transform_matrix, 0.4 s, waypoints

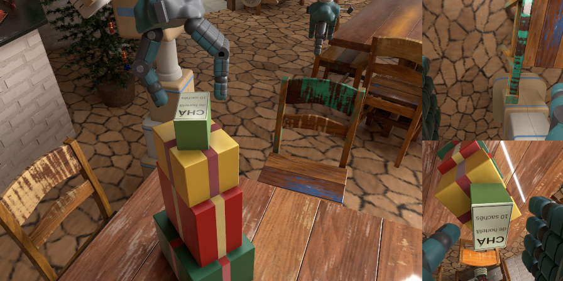R 450 -785 1331, 25 -17 -95, 93 31 19, 91, tips 0 -59 181, 43 57 184, 14 57 184, -14 57 184, -43 57 184. L 653 242 1028, 0 0 -100, 0 -100 0, 156, tips 0 97 180, 43 -93 183, 14 -93 183, -14 -93 183, -43 -93 183. Camera 675 -1293 1636, -27 74 -62, 95 31 -5
right matrix: -0.260 0.933 0.249 0.450 0.936 0.307 -0.173 -0.785 -0.238 0.188 -0.953 1.331; gripper: 0.091; thumb: 0.000 -0.059 0.181; index: 0.043 0.057 0.184; middle: 0.014 0.057 0.184; ring: -0.014 0.057 0.184; little: -0.043 0.057 0.184
left matrix: 1.000 0.001 -0.002 0.653 0.001 -1.000 0.002 0.242 -0.002 -0.002 -1.000 1.028; gripper: 0.156; thumb: 0.000 0.097 0.180; index: 0.043 -0.093 0.183; middle: 0.014 -0.093 0.183; ring: -0.014 -0.093 0.183; little: -0.043 -0.093 0.183

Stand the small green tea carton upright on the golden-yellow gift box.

right matrix: -0.260 0.934 0.247 0.426 0.936 0.307 -0.175 -0.740 -0.239 0.185 -0.953 1.374; gripper: 0.094; thumb: 0.000 -0.062 0.181; index: 0.043 0.059 0.184; middle: 0.014 0.059 0.184; ring: -0.014 0.059 0.184; little: -0.043 0.059 0.184
left matrix: 1.000 0.001 -0.003 0.652 0.001 -1.000 0.002 0.242 -0.003 -0.002 -1.000 1.028
